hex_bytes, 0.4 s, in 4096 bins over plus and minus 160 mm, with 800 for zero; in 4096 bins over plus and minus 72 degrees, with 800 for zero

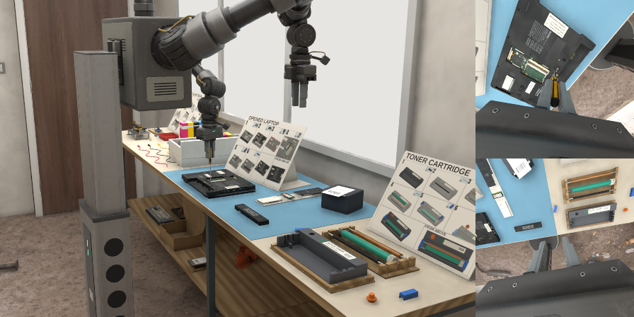R 195 216 1611, 0 100 0, 48 0 -88, 30. L -116 502 2095, 1 100 1, -70 1 -72, 14. Base. Camera 1457, 0 24 97, 100 0 0

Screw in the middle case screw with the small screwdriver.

800800800800800800BA680F7DD8017F87FEC2AFFF800800800
